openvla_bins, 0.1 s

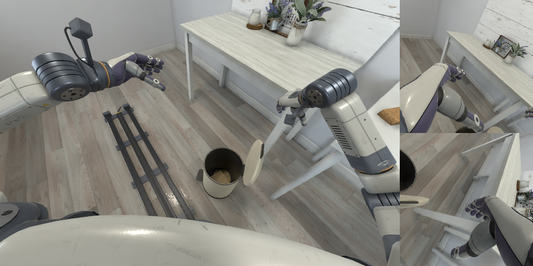R 348 -65 568, 51 46 72, -45 -58 68, 84, tips 15 -3 124, 21 96 125, 4 96 125, -12 97 122, -27 94 107. L -117 -173 444, 85 15 50, 19 81 -56, 96, tips 15 12 123, 21 -106 124, 4 -106 125, -13 -107 122, -28 -104 102. Base. Camera 1205, 0 -59 -81

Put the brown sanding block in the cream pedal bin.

146 120 118 130 131 131 225 128 128 128 128 128 128 128 128 128 128 128 128 128 128 128 128 128 128 128 128 128 255 128 128 128 128 128 128 128 128 128 128 128 128 128 128 128 128 128 128
